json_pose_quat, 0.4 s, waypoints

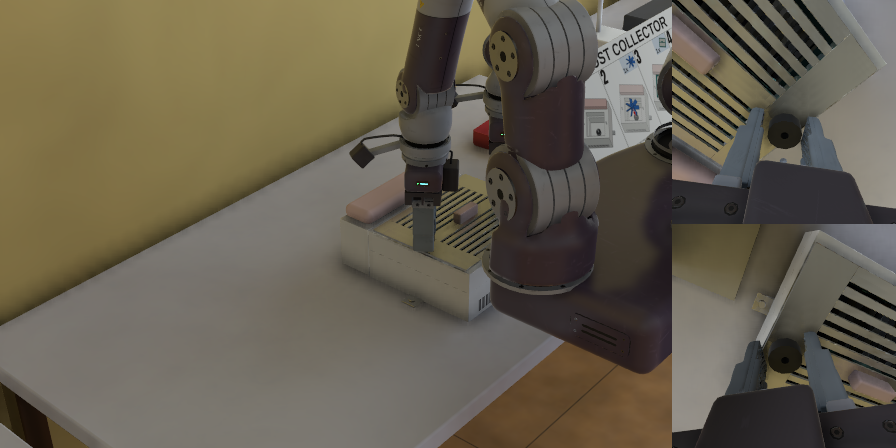R 311 -97 100, 0 1 -100, -59 81 0, 36. L 312 91 100, 1 0 -100, -58 82 0, 36. Base. Camera -544 1143 924, 60 -62 -51, -73 -68 -4
{"right": {"position": [0.311, -0.097, 0.100], "rotation": [0.002, -0.309, 0.951, 0.003], "gripper": 0.036}, "left": {"position": [0.312, 0.091, 0.100], "rotation": [0.004, -0.303, 0.953, 0.001], "gripper": 0.036}, "base": [0.000, 0.000, 0.000]}

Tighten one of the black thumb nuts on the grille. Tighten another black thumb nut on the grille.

{"right": {"position": [0.311, -0.098, 0.101], "rotation": [0.003, -0.547, 0.837, 0.000]}, "left": {"position": [0.311, 0.091, 0.101], "rotation": [0.003, -0.540, 0.842, -0.002]}}
